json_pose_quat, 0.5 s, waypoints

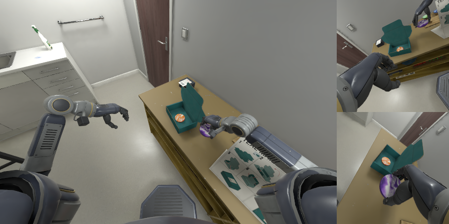R 429 -223 1001, 0 0 -100, 93 37 0, 78, tips 15 0 125, 21 94 127, 3 92 125, -12 92 122, -27 93 108. L 421 232 1096, -6 -18 -98, -70 71 -9, 45, tips 15 -17 125, 21 -77 125, 4 -77 125, -12 -78 122, -28 -80 109. Base. Head -1 51. Camera 109 -1 1562, 63 -1 -78, -1 -100 0
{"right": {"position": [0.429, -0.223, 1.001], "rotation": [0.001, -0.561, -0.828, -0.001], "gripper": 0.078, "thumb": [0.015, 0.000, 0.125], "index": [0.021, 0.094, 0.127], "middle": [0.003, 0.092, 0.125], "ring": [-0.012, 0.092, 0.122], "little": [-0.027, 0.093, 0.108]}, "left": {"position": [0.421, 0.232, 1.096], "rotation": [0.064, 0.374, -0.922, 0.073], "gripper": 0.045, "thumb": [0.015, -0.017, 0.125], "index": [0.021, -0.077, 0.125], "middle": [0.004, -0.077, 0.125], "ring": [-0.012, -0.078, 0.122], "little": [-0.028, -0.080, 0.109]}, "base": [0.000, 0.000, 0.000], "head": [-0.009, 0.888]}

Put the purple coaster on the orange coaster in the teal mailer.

{"right": {"position": [0.511, -0.151, 0.964], "rotation": [0.001, -0.634, -0.773, -0.002], "gripper": 0.063, "thumb": [0.015, 0.015, 0.125], "index": [0.021, 0.092, 0.128], "middle": [0.004, 0.083, 0.125], "ring": [-0.013, 0.091, 0.122], "little": [-0.028, 0.093, 0.108]}, "left": {"position": [0.421, 0.233, 1.096], "thumb": [0.015, -0.017, 0.124], "middle": [0.004, -0.077, 0.126], "ring": [-0.012, -0.077, 0.122], "little": [-0.028, -0.079, 0.109]}}
